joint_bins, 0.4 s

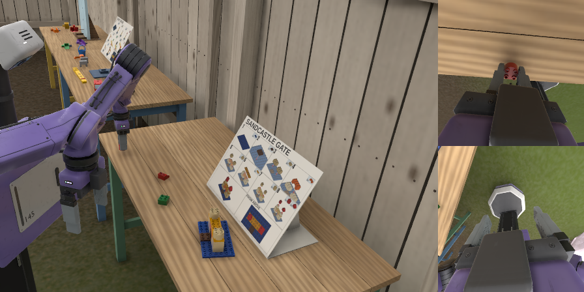R joints 152 40 68 116 -5 -110 103, 341 -109 1011, 0 0 -100, 0 -100 0, 94. L joints 148 22 -96 127 65 -55 -84, 36 581 784, 0 1 -100, 61 -79 -1, 30. Torso joints 572. Base. Camera 779 -699 1551, -22 86 -46, 96 28 6

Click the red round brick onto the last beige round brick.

128 128 128 128 128 128 128 255 118 71 169 157 132 126 168 0 128 128 128 128
